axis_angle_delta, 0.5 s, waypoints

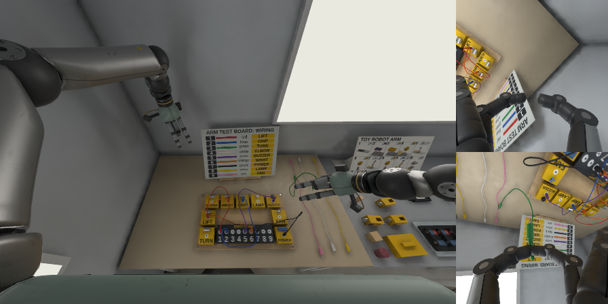R 436 -342 284, 50 32 -81, -48 87 5, 0, tips 0 -10 130, 23 103 129, 0 4 132, -23 103 129. L 658 238 340, 0 -1 -100, 82 57 0, 16, tips 0 18 129, 23 -103 129, 0 -16 131, -23 -103 129. Base. Head 0 49. Camera 133 -2 804, 66 0 -75, 0 -100 0

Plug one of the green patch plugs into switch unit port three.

right position: -4.0 18.1 -8.7; rotation: -0.07 0.48 0.87 4.9; thumb: 0.0 1.6 -1.2; index: 0.0 0.2 -0.2; middle: 0.0 -2.6 -2.2; ring: 0.0 0.2 -0.2
left position: 0.0 0.0 0.0; rotation: -1.00 0.06 -0.03 0.1; gripper: 1.6; thumb: 0.0 0.1 0.0; index: 0.0 0.0 0.0; middle: 0.0 0.0 0.0; ring: 0.0 0.0 0.0
base: 0.0 0.0 0.0
head: 0.1 0.0
